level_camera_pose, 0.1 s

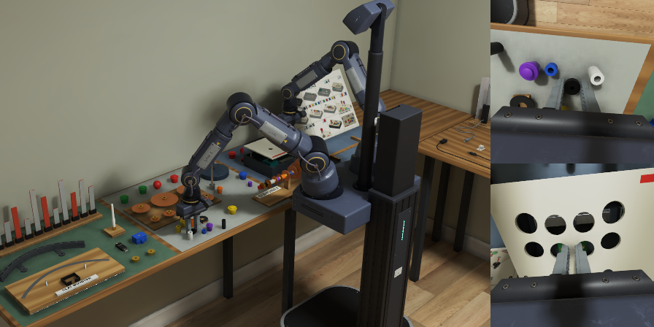R 200 1269 2871, -1 100 -1, -73 -1 -68, 9. L -188 1357 2228, 0 100 0, -73 0 -68, 26. Base. Camera 1372, 0 44 90, 100 0 0
R550817968499600499427499432009 L453839807500600500427500432026 B500500500

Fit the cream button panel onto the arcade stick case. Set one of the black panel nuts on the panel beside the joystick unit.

R550818968499600499427498432006 L453840807500600500427500432018
